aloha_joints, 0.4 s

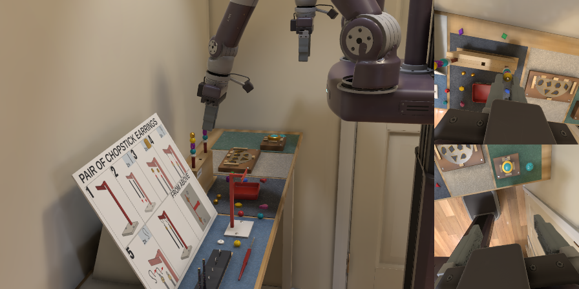R joints 40 -6 17 134 -1 35 -39, 238 -338 1127, 0 0 -100, 0 -100 0, 94. L joints -26 33 33 84 -14 20 39, 476 5 980, 21 -1 -98, -2 -100 0, 16. Torso joints 824. Base. Camera 117 1372 1389, 23 -92 -31, -97 -23 -2
[-0.458, 0.571, 0.568, 1.474, -0.253, 0.347, 0.673, 0.17, 0.690, -0.102, 0.294, 2.344, -0.011, 0.605, -0.681, 1.00, 0.824, 0.000, 0.000, 0.000]

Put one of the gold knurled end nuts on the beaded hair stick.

[-0.456, 0.548, 0.566, 1.491, -0.247, 0.354, 0.664, 0.28, 0.690, -0.103, 0.294, 2.344, -0.011, 0.605, -0.682, 1.00, 0.824, 0.000, 0.000, 0.000]
